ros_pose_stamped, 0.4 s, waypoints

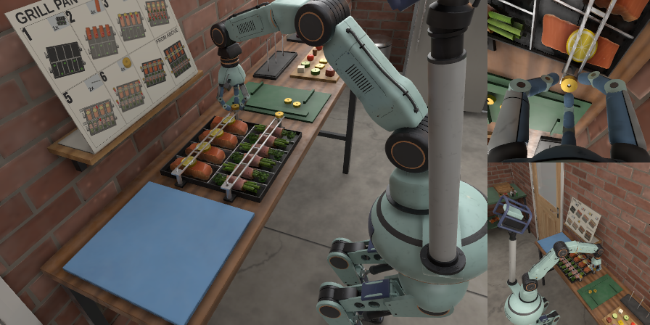R 537 -195 71, 0 0 -100, 96 -27 0, 35, tips 0 -26 147, 22 13 147, -22 13 147. Base. Camera 47 810 692, 34 -71 -62, -93 -36 -10
pose: {position: {x: 0.5368, y: -0.1953, z: 0.0707}, orientation: {x: 0.796, y: 0.605, z: 0.000, w: 0.002}}
gripper: {position: 0.0354}
thumb: {thumb_x: 0.0000, thumb_y: -0.0257, thumb_z: 0.1465}
index: {index_x: 0.0223, index_y: 0.0128, index_z: 0.1465}
middle: {middle_x: -0.0222, middle_y: 0.0130, middle_z: 0.1466}
base: {forward: 0.0000, left: 0.0000, turn_left: 0.000}

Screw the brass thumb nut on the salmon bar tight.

pose: {position: {x: 0.5370, y: -0.1952, z: 0.0705}, orientation: {x: 0.425, y: 0.905, z: 0.001, w: 0.001}}
gripper: {position: 0.0358}
thumb: {thumb_x: 0.0000, thumb_y: -0.0256, thumb_z: 0.1465}
index: {index_x: 0.0224, index_y: 0.0128, index_z: 0.1465}
middle: {middle_x: -0.0226, middle_y: 0.0131, middle_z: 0.1467}
base: {forward: 0.0000, left: 0.0001, turn_left: 0.000}
